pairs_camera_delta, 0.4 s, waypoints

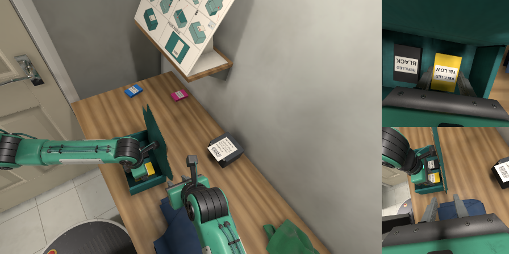R -43 174 612, -38 1 93, 89 -27 36, 38. L -199 183 801, 2 51 86, 43 78 -46, 55. Base. Camera 803, 13 -58 -81

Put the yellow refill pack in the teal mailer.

R: position x=+0 y=+0 z=+0 | L: position x=+0 y=+5 z=+6 rotation rx=-0.1 ry=+0.2 rz=+0.5 grip=+17 | base forward=+0 left=+0 turn_left=+0.0
